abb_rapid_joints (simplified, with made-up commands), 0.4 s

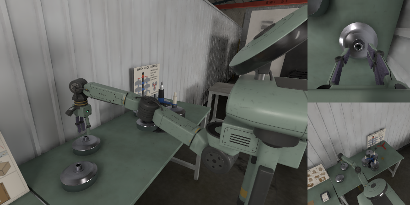R joints 10 107 -91 35 -80 103 -64, 901 98 112, 0 0 -100, 100 0 0, 48. Torso joints 601. Base. Camera 164 604 568, 49 -81 -33, -85 -52 2
MoveAbsJ [9.9,106.6,-90.9,35.0,-79.8,103.0,-63.8], v10, fine, tool0;
g_MoveTo 48.5;
Set_torso [600.6];
Set_base [0.0,0.0,0.0];

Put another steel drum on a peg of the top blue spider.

MoveAbsJ [11.2,105.9,-90.8,37.7,-79.7,102.0,-62.5], v30, fine, tool0;
